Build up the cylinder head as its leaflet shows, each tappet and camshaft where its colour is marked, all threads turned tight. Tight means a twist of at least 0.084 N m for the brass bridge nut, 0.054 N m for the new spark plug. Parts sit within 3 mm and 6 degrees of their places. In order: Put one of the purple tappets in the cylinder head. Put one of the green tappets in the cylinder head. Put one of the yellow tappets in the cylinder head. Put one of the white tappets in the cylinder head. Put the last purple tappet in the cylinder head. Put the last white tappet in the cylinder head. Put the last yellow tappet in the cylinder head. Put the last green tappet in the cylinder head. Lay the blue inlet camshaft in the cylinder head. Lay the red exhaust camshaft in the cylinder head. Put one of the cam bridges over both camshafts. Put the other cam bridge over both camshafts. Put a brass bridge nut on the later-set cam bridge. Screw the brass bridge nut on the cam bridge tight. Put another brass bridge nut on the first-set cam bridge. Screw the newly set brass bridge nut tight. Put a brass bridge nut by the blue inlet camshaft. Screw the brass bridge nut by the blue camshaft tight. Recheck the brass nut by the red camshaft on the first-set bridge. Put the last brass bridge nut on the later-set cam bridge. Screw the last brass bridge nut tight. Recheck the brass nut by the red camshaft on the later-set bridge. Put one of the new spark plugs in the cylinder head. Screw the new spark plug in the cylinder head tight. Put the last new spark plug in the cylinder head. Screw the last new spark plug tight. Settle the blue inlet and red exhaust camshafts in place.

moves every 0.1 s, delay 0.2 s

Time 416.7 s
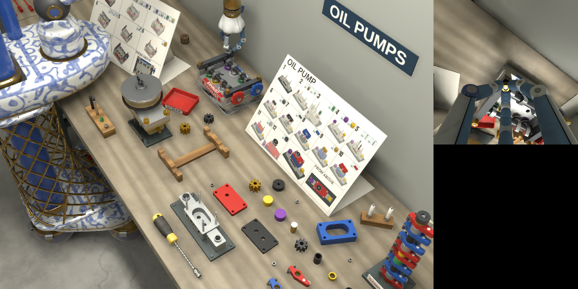C548 R515778614500600500563500423009t500487646i511507646m490506647e443676613

R499498500500451500500t500497499i502500499m499501499
R500499500500445500500t500497500i502501499m499501499
R500499500501445500500i502501499m499501499
R500499500501445500500t500500501i501501500
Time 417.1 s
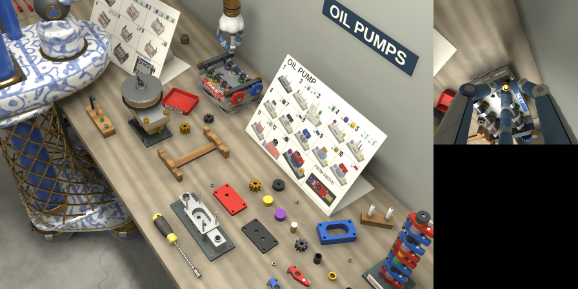C548 R515777614500600500596500472014t500484645i513508646m487507647e443675610

R499500500500445500500m498501500
R500500500500445500500t500499500i501500501
R500500500500445500500t500499500m498501500
R500500500500445500500i501500501m499501500
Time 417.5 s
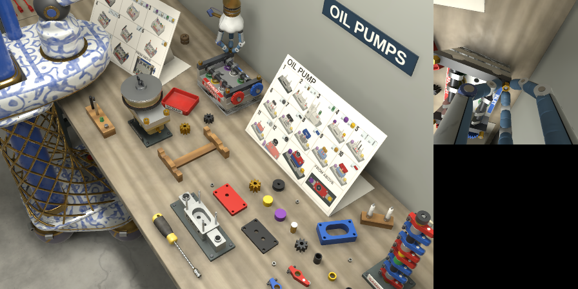C548 R515777615500600500584500554017t500484646i515509645m486508646e444674604

R500500500500445500500
R500500500501445500500
R499500500501445500500t500499500
R499500500500445500500
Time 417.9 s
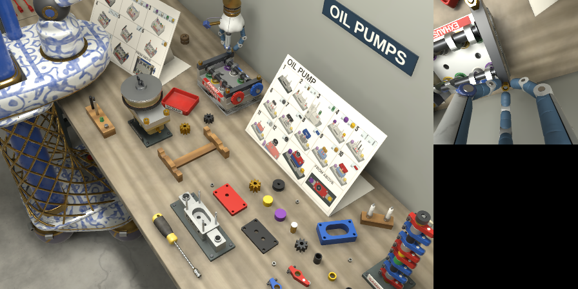C548 R515777615500600500516500599019t500483646i516509647m485509646e445675598

R500500500500445500500
R500500500500445500500
R500499500500445500500
R500500500500445500500
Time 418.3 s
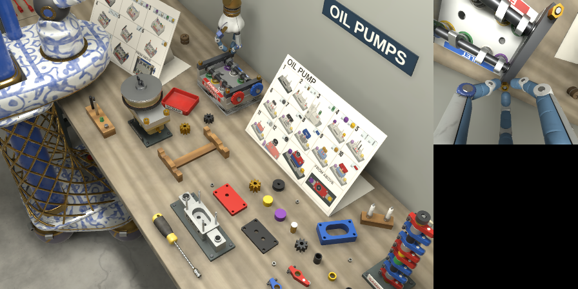C548 R515777615500600500436500577020t500482646i516509647m485509646e446676592

R500500500501447500500
R500501500501457500500
R500502500500469500500
R500501500500481500500
